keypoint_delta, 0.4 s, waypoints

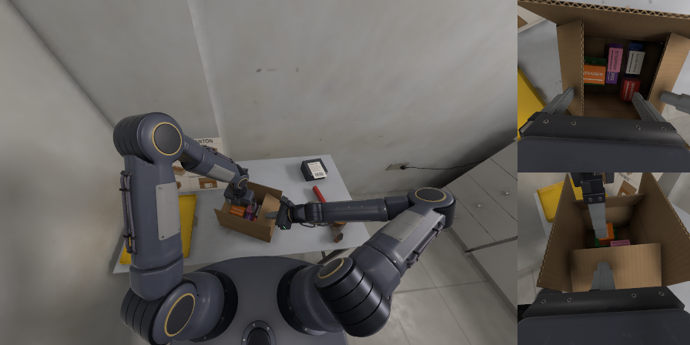R 43 729 319, -71 67 24, 33 0 95, 0. L -80 709 361, -1 100 0, 94 1 -33, 110. Base. Camera 868, 0 79 61, 100 0 0

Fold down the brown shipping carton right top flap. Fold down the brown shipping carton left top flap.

R506520499499500500500500500 L528545491498499500506501496 B501500500
